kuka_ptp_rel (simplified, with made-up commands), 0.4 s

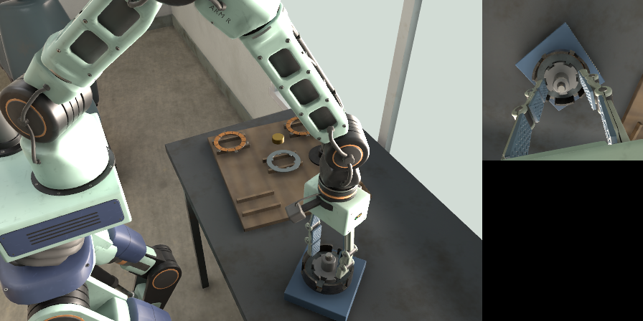R joints 43 43 11 107 -14 32 -40, 425 -263 90, 0 1 -100, -31 95 1, 58. Torso joints 348. Base. Camera 94 -702 800, 27 71 -65, 92 -39 -5

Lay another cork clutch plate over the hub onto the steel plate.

PTP_REL {A1 0.23, A2 -0.66, A3 0.23, A4 -0.12, A5 0.19, A6 0.79, A7 -0.24}
GRIP(79.9)
